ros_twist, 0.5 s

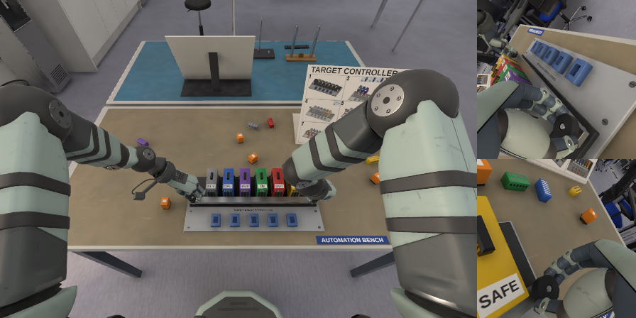R 448 -244 873, 1 5 -100, 38 -92 -4, 22, tips 10 22 104, 20 56 105, 6 56 105, -8 36 47. L 449 150 872, 1 -6 -100, 14 99 -5, 21, tips 12 -25 104, 21 -59 105, 5 -59 105, -8 -36 47. Base. Head 0 53. Camera 133 0 1493, 60 0 -80, 0 -100 0

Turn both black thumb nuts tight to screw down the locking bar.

right_twist: {linear: {x: 0.000, y: 0.000, z: 0.000}, angular: {x: 0.00, y: 0.01, z: -0.16}}
right_gripper: {position: 0.007}
right_thumb: {thumb_x: 0.000, thumb_y: 0.000, thumb_z: 0.000}
right_index: {index_x: 0.000, index_y: 0.000, index_z: 0.000}
right_middle: {middle_x: 0.000, middle_y: 0.000, middle_z: 0.000}
right_ring: {ring_x: 0.000, ring_y: 0.000, ring_z: 0.000}
left_twist: {linear: {x: 0.001, y: -0.001, z: -0.001}, angular: {x: -0.01, y: -0.01, z: -0.24}}
left_gripper: {position: 0.006}
left_thumb: {thumb_x: 0.000, thumb_y: 0.000, thumb_z: 0.000}
left_index: {index_x: 0.000, index_y: 0.000, index_z: 0.000}
left_middle: {middle_x: 0.001, middle_y: 0.002, middle_z: -0.001}
left_ring: {ring_x: -0.002, ring_y: -0.002, ring_z: -0.002}
cmd_vel: {linear: {x: 0.000, y: 0.000}, angular: {z: 0.000}}
head: {pan: 0.00, tilt: 0.00}
